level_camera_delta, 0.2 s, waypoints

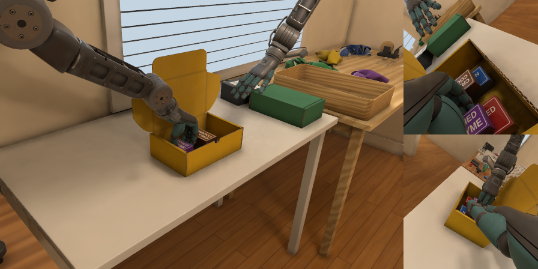R 212 403 1071, -6 100 -4, -76 -7 -64, 29, tips 58 102 75, 27 142 99, 4 151 105, -18 144 98. L -35 488 873, -6 100 7, -70 0 -71, 37, tips 15 -20 124, 21 -72 126, 4 -72 125, -12 -71 121. Base. Camera 1271, 2 46 89, 100 -4 0

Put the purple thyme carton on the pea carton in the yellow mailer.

R499496498500502502501t497501500i500502498m500502496r500500500 L500503498500500500485t500496500i500502500m499501500r500500501
